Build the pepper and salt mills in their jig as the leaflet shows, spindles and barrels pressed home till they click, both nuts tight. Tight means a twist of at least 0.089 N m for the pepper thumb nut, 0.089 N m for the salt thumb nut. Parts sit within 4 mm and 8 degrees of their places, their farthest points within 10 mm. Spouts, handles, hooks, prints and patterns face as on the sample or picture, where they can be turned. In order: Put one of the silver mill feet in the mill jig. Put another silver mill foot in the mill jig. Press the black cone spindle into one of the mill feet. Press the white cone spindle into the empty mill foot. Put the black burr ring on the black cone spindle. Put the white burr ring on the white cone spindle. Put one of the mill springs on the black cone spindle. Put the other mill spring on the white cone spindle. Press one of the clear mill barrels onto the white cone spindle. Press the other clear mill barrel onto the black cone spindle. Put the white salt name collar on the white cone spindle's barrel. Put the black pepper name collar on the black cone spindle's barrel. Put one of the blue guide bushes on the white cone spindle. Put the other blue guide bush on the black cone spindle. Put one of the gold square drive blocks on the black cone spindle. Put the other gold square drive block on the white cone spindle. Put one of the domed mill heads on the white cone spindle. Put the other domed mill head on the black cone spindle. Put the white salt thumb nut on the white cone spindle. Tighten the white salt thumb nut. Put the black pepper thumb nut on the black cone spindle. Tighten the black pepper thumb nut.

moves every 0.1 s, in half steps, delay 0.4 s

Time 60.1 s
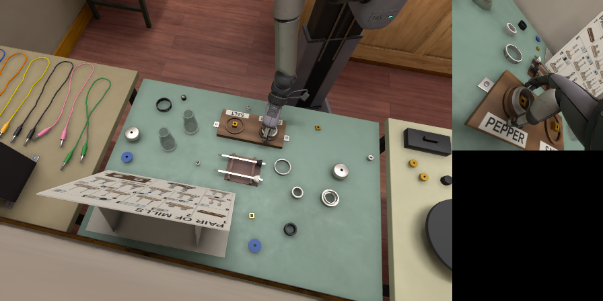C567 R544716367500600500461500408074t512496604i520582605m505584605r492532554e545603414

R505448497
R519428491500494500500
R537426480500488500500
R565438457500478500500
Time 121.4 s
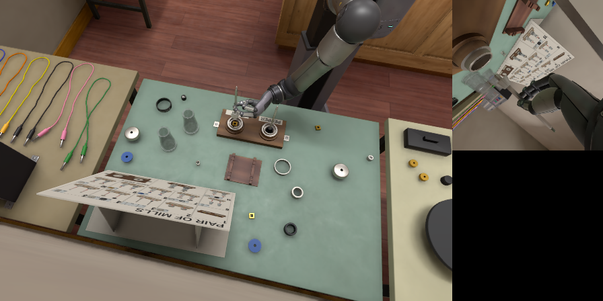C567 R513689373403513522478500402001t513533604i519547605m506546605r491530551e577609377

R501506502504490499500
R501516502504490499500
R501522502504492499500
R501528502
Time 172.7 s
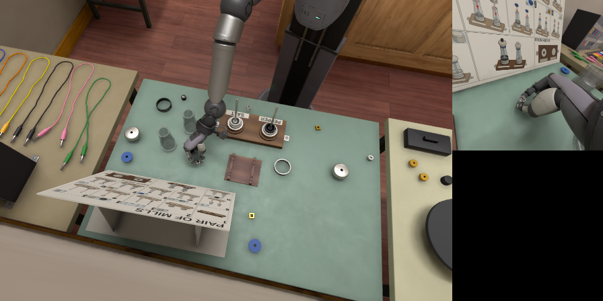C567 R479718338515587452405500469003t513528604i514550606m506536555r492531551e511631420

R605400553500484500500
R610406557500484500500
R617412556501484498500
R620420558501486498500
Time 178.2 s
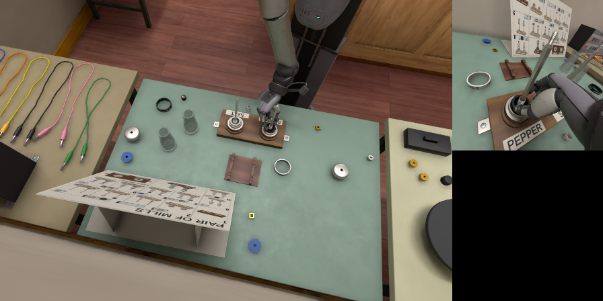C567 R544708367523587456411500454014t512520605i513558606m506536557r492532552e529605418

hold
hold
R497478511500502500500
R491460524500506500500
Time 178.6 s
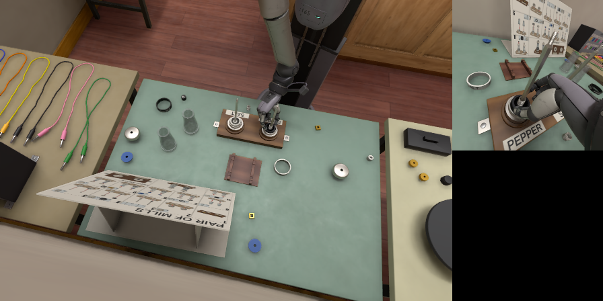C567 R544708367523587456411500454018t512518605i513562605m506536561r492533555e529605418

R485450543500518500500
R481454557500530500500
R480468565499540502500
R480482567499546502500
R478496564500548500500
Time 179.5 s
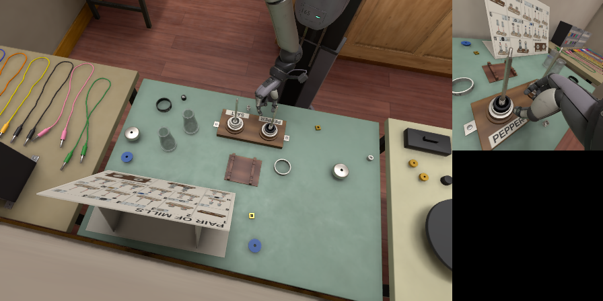C567 R539700378513587452404500472019t512518605i513562605m506537562r492533555e529597423

R478534552500548500500
R478538552502548501500
R480540552502546501500
R482538547500538500500
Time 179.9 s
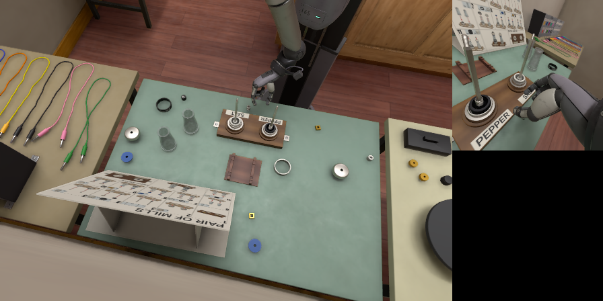C567 R535702387500586450400500499019t512518605i513562605m506537562r492533555e529599422

R486530538500528500500
R492520525500516500500
R496510513
hold
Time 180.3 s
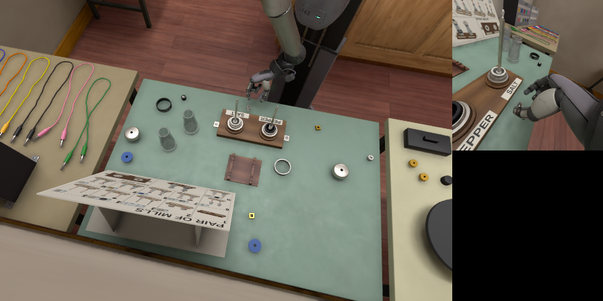C567 R531708396487587452403500526019t512518605i513562605m506537562r492533555e528606418

hold
hold
R498516491
R495532484
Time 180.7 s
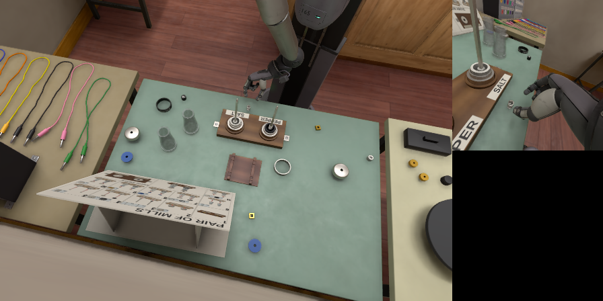C567 R529712401481587454407500538019t512518605i513562605m506537562r492533555e527610417

R492544477
R492546477
R494538479
R494528486
R497516491
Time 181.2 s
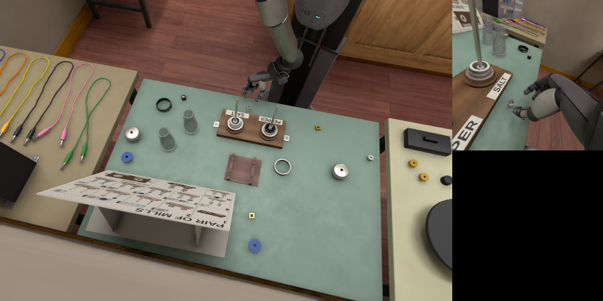C567 R529714400481587454407500538019t512518605i513562605m506537562r492533555e527612416

hold
hold
hold
hold
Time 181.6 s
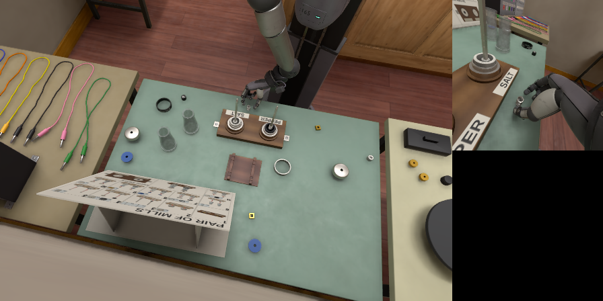C567 R527720396481587454407500538019t512518605i513562605m506537562r492533555e528618414

Rt501506500i500495500
hold
Ri500495500
Rt500505500i500494500
Ri500495500
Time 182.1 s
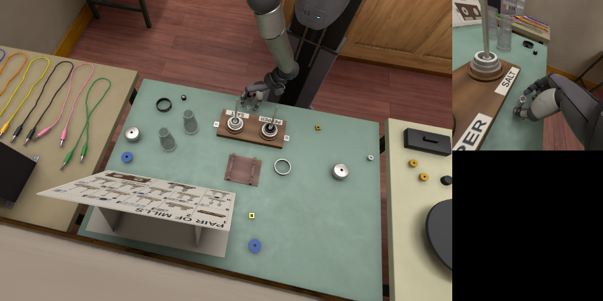C567 R527722396481587454407500538019t512518605i513561605m506537562r492533555e528619414

Rt499504500i500494500
Rt500505500i501494500
Rt500505500i501494500
Rt500503499i500496499
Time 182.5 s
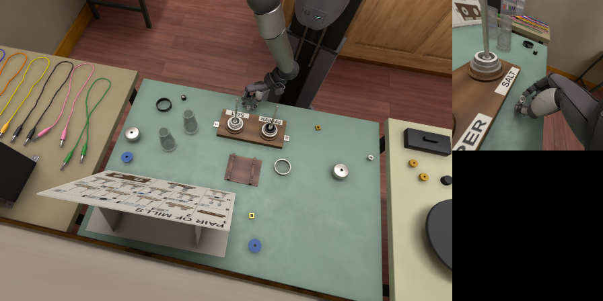C567 R527721396481587454407500538008t513525605i513555606m506537562r492533555e528618414

Rt501507497i501493497m500500499r500501498
Rt501509496i501491496m500500497r500500497
Rt501509497
Rt501510497i502491497m500500497r500500498
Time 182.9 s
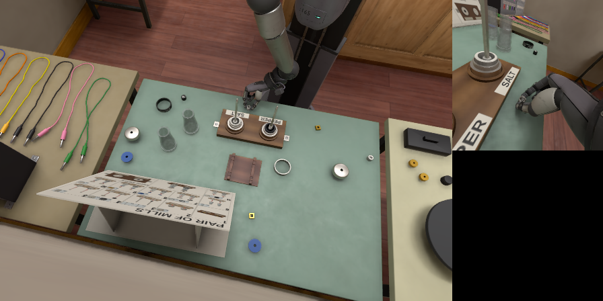C567 R527721396481587454407500538004t512527605i513551606m506537562r492533555e528618414

Rm500500497r500500498
Rr500500498
hold
Rt501509498m500500497r500500498
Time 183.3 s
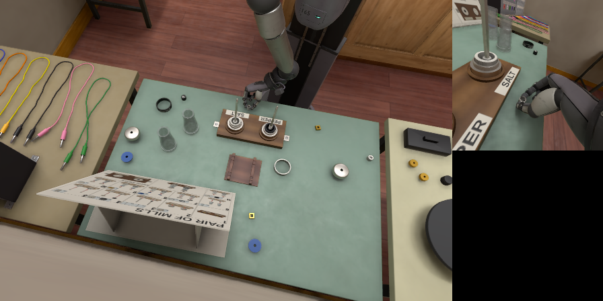C567 R527721396481587454407500538003t513528604i513550605m506537559r492534553e528618414

hold
Rr500498499
hold
hold
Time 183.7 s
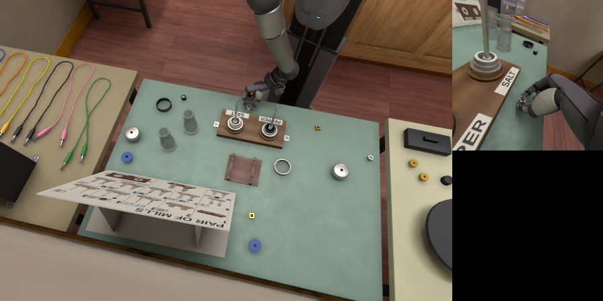C567 R527721396481587454407500538003t512528604i514550605m506537557r492534551e528618414

Rr500499501
Rt502509497
Rr500499501
hold
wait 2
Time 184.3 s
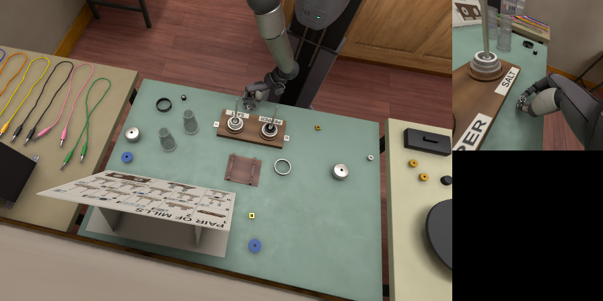C567 R527721396481587454407500538003t512528604i514550605m506537554r492532550e528618414

hold
R502472501
R502442501500496500500
R502404494500486500500
R502380486500472500500
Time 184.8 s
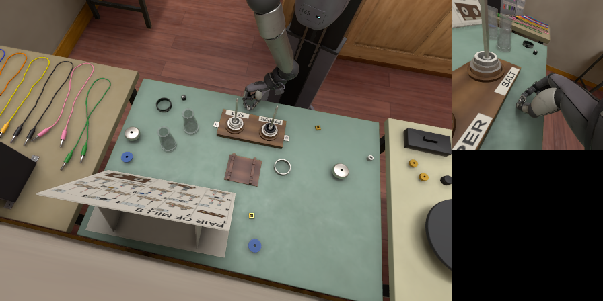C567 R527721396481587454407500538003t513528604i514550605m506537554r492531551e528618414

R501368475499460502500
R497366468499454502500
R493368462499450502500
R486372458500448500500
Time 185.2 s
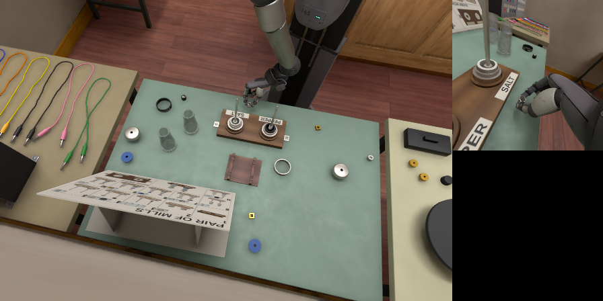C567 R527715395482587454407500536003t513528604i514550605m506537554r492531551e527612416

R474376456500448500500
R460384452500450500500
R447402448500454500500
R436426441499458502500
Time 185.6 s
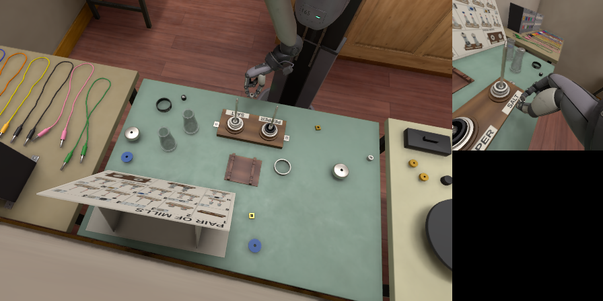C567 R527694391493587451401500513003t513528604i514550605m506537554r492531551e524593429

R440456442499468502500
R449480449499476502500
R467494465
hold
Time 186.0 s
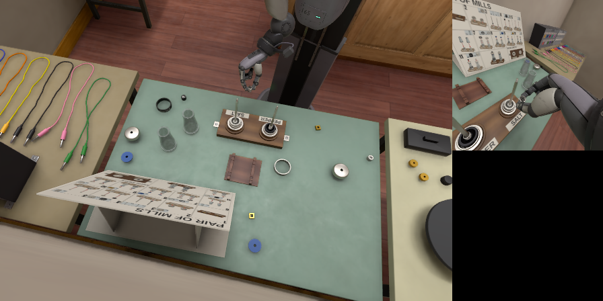C567 R522675383507587451401500486003t513528604i514550605m506537554r492531551e517581449

hold
hold
hold
R502506499
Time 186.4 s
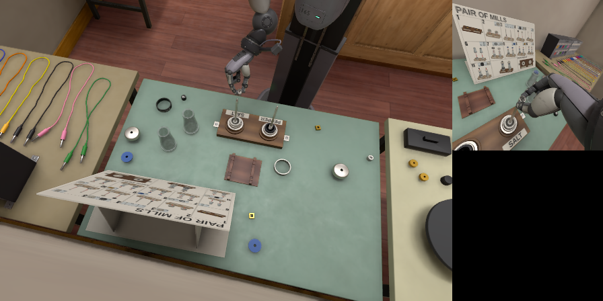C567 R513670375514587452404500471003t513528604i514550605m506537554r492531551e513581454

R502514499
R502520499
R502522501
R502528501
R502534501
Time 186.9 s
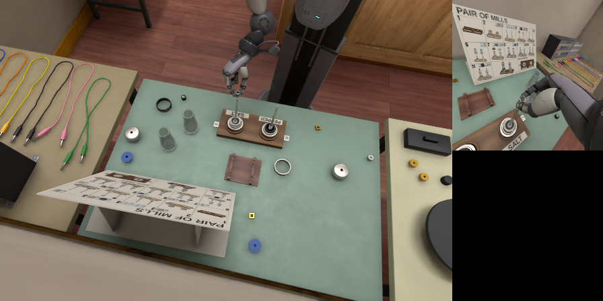C567 R512670374515587452405500470003t513528604i514550605m506537554r492531551e512581454

R502546501
R502560499
R502582499
R502600499
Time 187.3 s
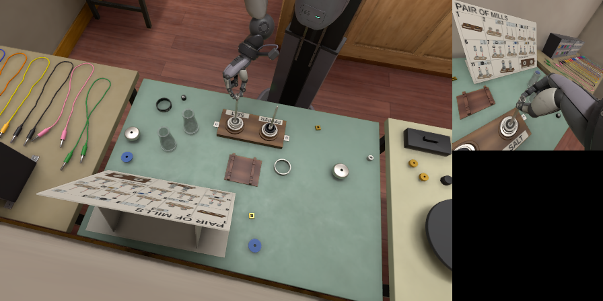C567 R512673374514587452405499470003t513528604i514550605m506537554r492531551e511583452

R502612501
R502614501
R504600501
R504578501
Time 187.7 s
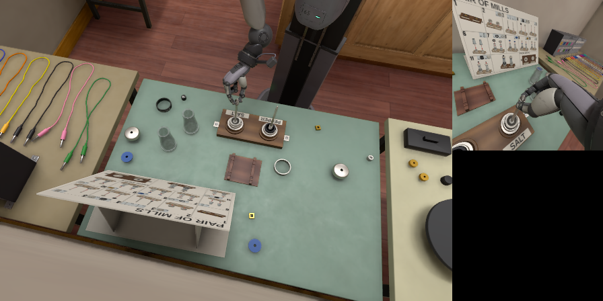C567 R512683374514587452405499470003t513528604i514550605m506537554r492531551e508589446

R504554501
R502536501
R501520502
hold
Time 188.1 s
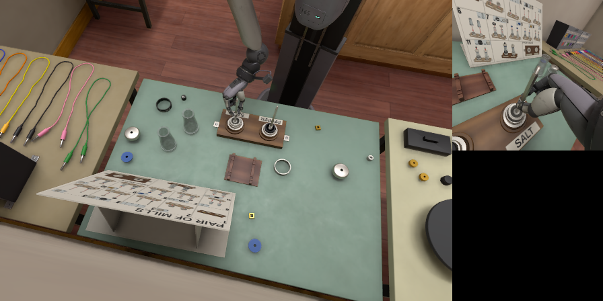C567 R512700374514587452405500470003t513528604i514550605m506537554r492531551e504602436

R502502501
hold
hold
Rt501505499i501495499
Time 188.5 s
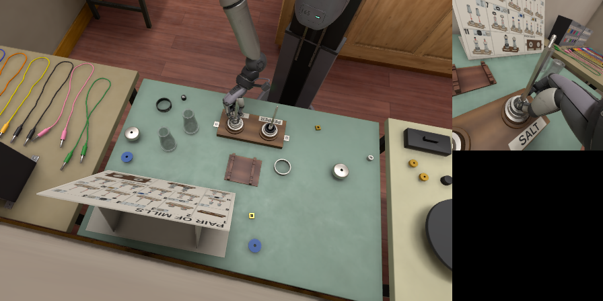C567 R512708374514587452405500470003t513528604i514550605m506537554r492531551e503608433

Rt499500500i500499500
Rt500498500i500501500
Rt500497500i499502500
Rt501496500i500504500
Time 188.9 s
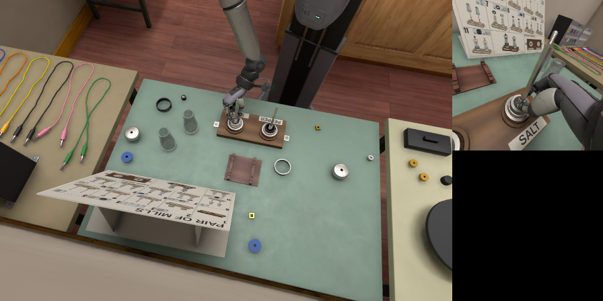C567 R512708374514587452405499470003t513528604i514550605m506537554r492531551e503609433

Rt500493500i499508500m500500502r500501501
Rt500493500i499508500m500500505r500502503
hold
Rm500500505r500502503
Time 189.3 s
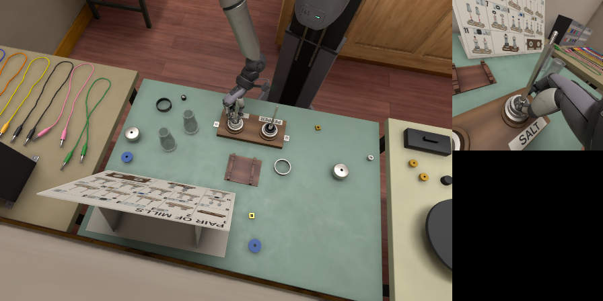C567 R512708374514587452405500470006t513525604i514552606m506537554r492531551e503609433

Rm500500504r500501502
Rr500501502
hold
hold
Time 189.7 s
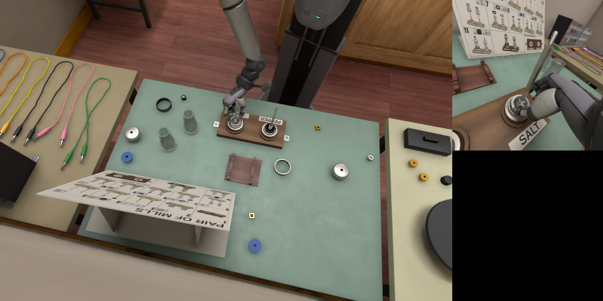C567 R512708374514587452405500470017t513519604i513560606m506537559r492532553e503609433

hold
R500484508
R497472516
R496464520500498500500
R497468518502496501500
hold
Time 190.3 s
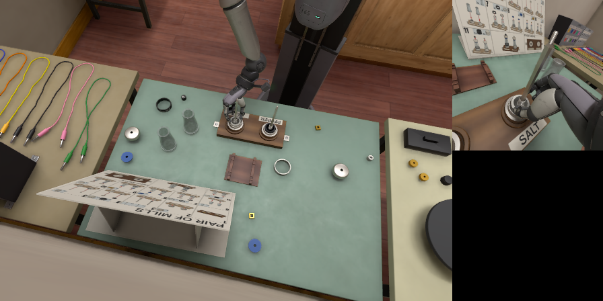C567 R512708374514587452405499470018t513518604i513561606m506537562r492534555e503609433

R501488504
hold
hold
hold
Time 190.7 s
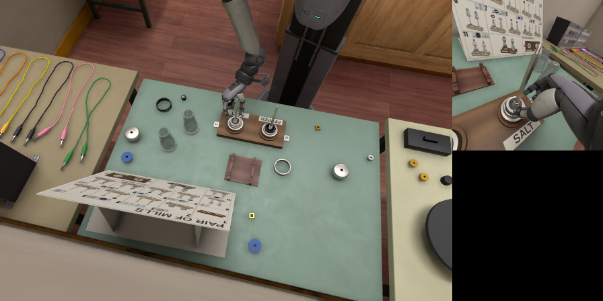C567 R512704377515587453405500469018t513518604i513561606m506537562r492534556e503605436

hold
Rt500497501i500505501m499500504
Rt500488501i502514501m499503518
Rt500479500i502521500m497524537
Rt500476498i505520498m499544538
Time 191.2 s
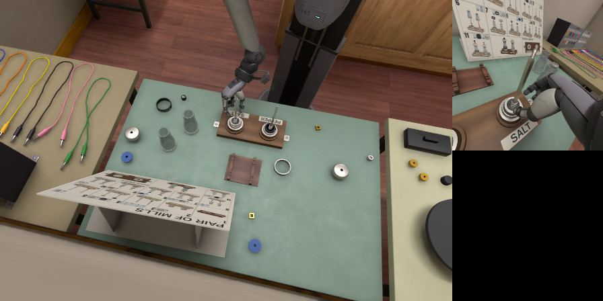C567 R512703377515587453405500468018t513518604i513561606m506537562r492534556e503603437

Rt500482498i505515497m499548524
Ri505508498m502531506
Rm502516500
hold
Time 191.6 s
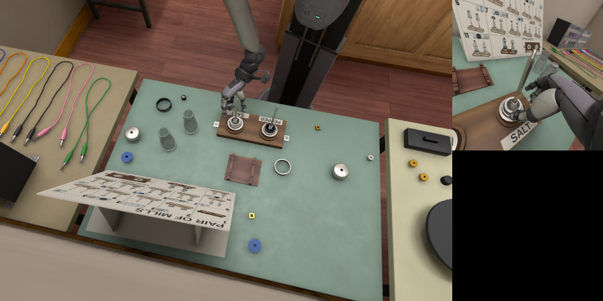C567 R512703377515587453405500468046t512503605i514578607m503546591r492534556e503603437

Rm501503500
R500498500499498502500t500507501i500495501m500497500
R494486505503492505500t500514501i500486501m500488500
R486472510506484508500t500513501i500487501
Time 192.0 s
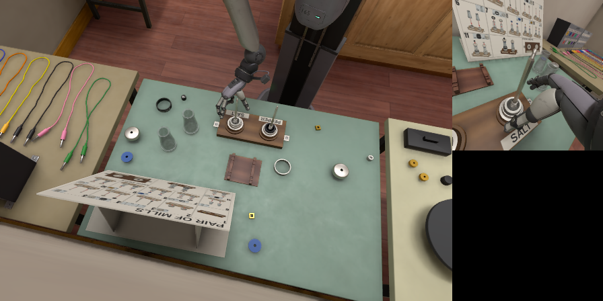C567 R512703377515587453405500468081t512490603i520589604m505588605r492534556e503603437

R473458513509474511500t500505500i500496500m500489500
R461452511512464514500t500503500i500497500m500495500
R452454506516458517500t500503500i500499500m500499500
R448460501516456517500t500508500i500496500m500499500r500500498
R445466496518454518500t500501500i500501500r499500500
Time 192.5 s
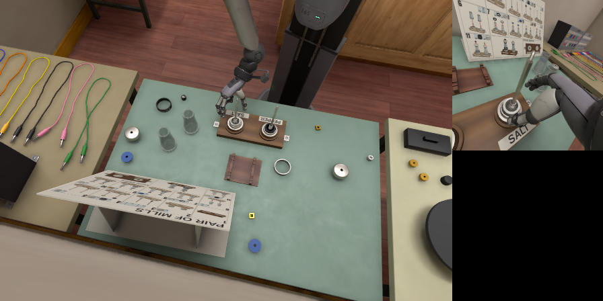C567 R511701378515588455406498465064t513501605i520577606m505580606r492534556e503601439

R444470491518454518500t500498500i500499500r500500501
R445474489518454518500r500500501
R445476488518454518500t500498500
R445480488516454517500
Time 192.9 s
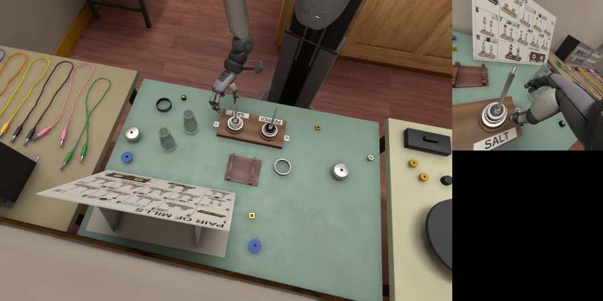C567 R504694380516592465416494446057t513506605i520575606m505576606r492534555e503593446

R443484487515454519500
R440490484515454519500
R438494483517456520500
R437498481518456518500
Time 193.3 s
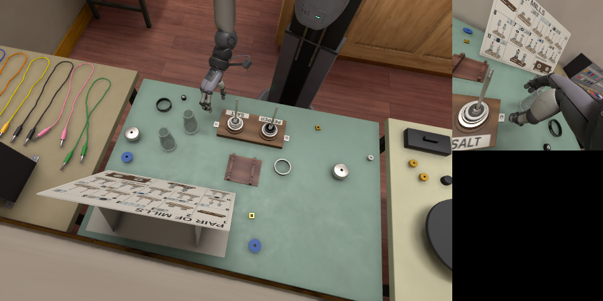C567 R494690378514596478433493426057t512504605i520574606m505575606r492534556e505590450

R435502480516458517500
R441502482512464514500
R450504487509472511500
R469502493
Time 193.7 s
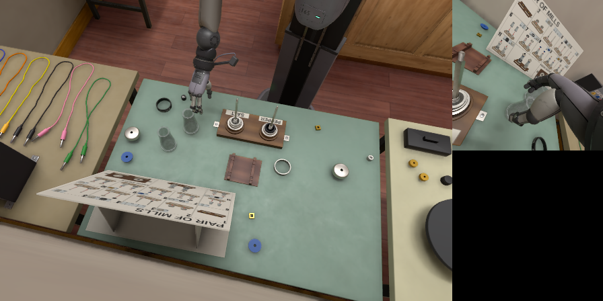C567 R485689376509599489455494411057t512504605i520574606m505575606r492534556e503591450

R485500495503492503500
hold
hold
hold
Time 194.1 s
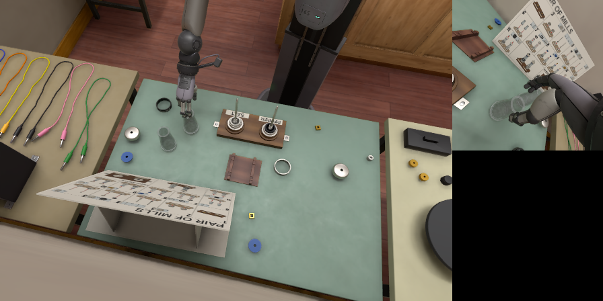C567 R474689374502600498475499403057t512504605i520574606m505575606r492534556e499597449

hold
R502518501
R502538501
R500552500
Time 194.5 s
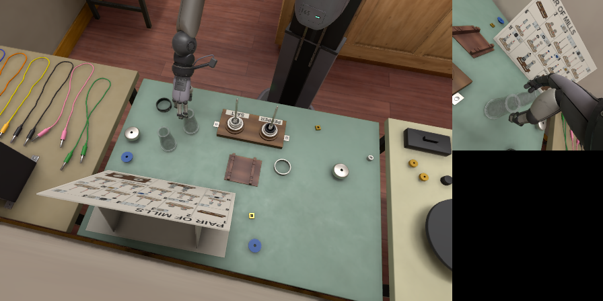C567 R472689373500600500479500402057t512504605i520574606m505575606r492534556e498598449

R501552498
R502544499
R502532501499500502500
R502518501
R502508501
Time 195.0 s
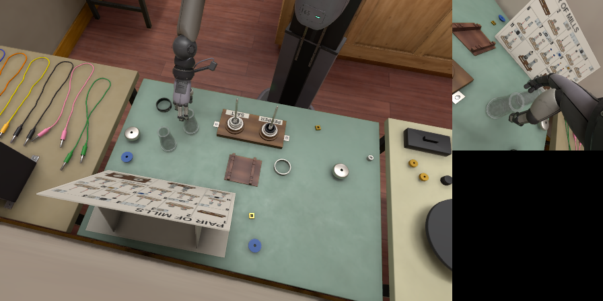C567 R472694373501600500478500402057t512504605i520574606m505575606r492534556e496601448

hold
hold
hold
Rt500503500i500497500m500496500
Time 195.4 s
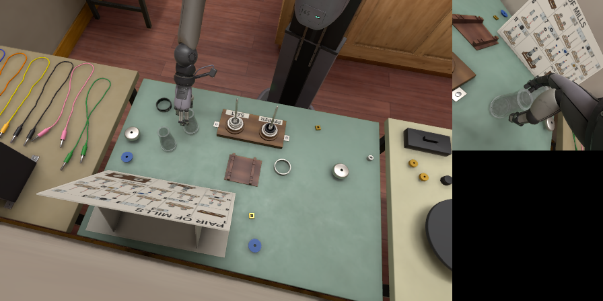C567 R472700373500600500479500402057t512504605i520574606m505575606r492534556e495605447

Rt500504500i500496500m500495500
Rt500504500m500495500
Rt500504500i500496500m500495500
Rt500504500i500496500m500495500
Rt500504500i500496500m500495500
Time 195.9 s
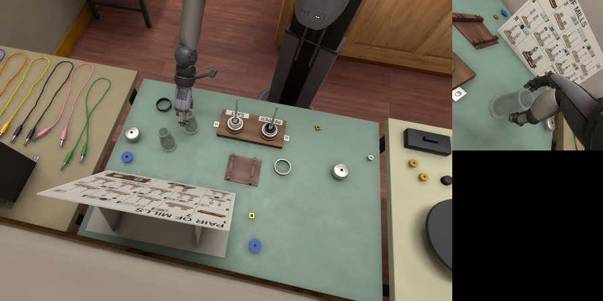C567 R472701373500600500479500402056t512505605i520573606m505574606r492534556e494606446

Rt500504500i500495500m500494500
Rt500504500i500495500m500494500
Rt500504500i500494500m500494500
Rt500501500i500494500m500499500
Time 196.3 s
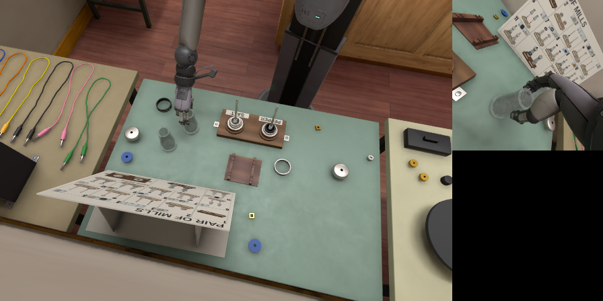C567 R472701373500600500479500402046t513510605i520568606m505567606r492534556e494606446

Rt500499500i500494500
Rt500508499i500496499m500495498
Rt502523495i499491497m500489496r500500498
Rt502525494i499491497m500489496
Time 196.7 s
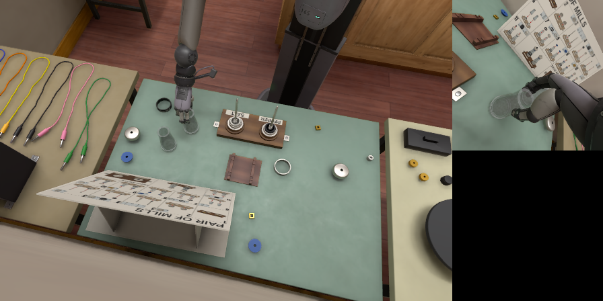C567 R472701373500600500479500402037t513513605i520563606m505562606r492534556e494606446

Rt502526493i498489497m500489496r500500497
Rt502526493i498488497m500487496
Rt502526493i498487497r500500498
Rt502527492m500486495r500500498
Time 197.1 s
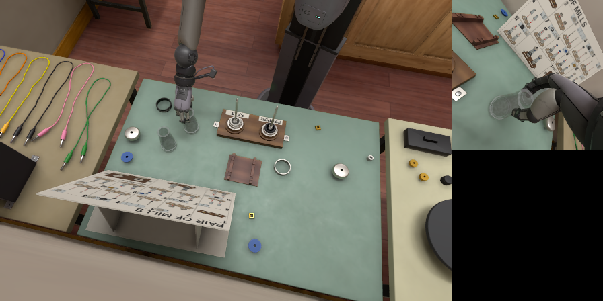C567 R472701373500600500479500402033t513514605i520560605m505560605r492534555e494606446

Rt502528492i498486496r500500498
Rr500500498
Rt503529491m500485495r500500498
Rt503530490r500501498
Ri498485496m499485494r500501498
R504496501t503531490m499484494
Rr500501499
Rt503532489i498484495r500501499
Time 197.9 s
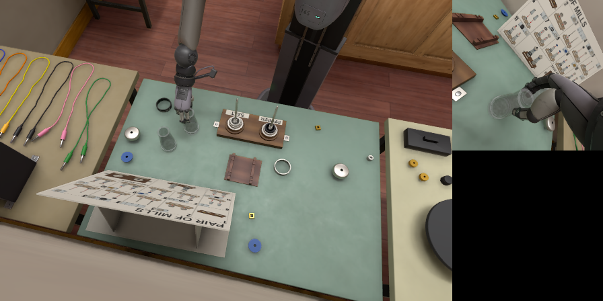C567 R472701373500600500479500402033t513515604i520560605m505560605r492534549e494606446

hold
Rt503533488i497483495m500483493r500501499
Rt503534488
Ri497482495
Rr500497502
Rm501483493
